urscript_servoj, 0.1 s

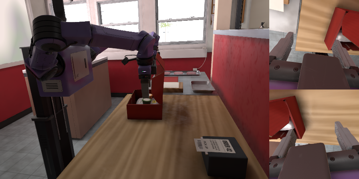R joints 130 44 52 99 -30 -86 64, 514 -186 1023, 0 19 -98, 1 -98 -19, 94. L joints 133 61 48 96 -32 -97 55, 510 328 1020, 0 -19 -98, 1 -98 19, 94. Torso joints 732. Base. Camera 603 -975 1264, -17 94 -29, 99 16 -6
servoj([2.2662, 0.7672, 0.9083, 1.7192, -0.5217, -1.4935, 1.1247]) # right
rq_move(0) # right
servoj([2.3249, 1.0656, 0.8304, 1.6670, -0.5523, -1.6928, 0.9621]) # left
rq_move(0) # left
set_torso([0.732])
set_base([0.000, 0.000, 0.0000])

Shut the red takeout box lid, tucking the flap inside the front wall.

servoj([2.1751, 0.6737, 0.9503, 1.5146, -0.4756, -1.5239, 1.0545]) # right
servoj([2.2280, 0.9147, 0.8662, 1.4599, -0.4739, -1.6739, 0.8772]) # left
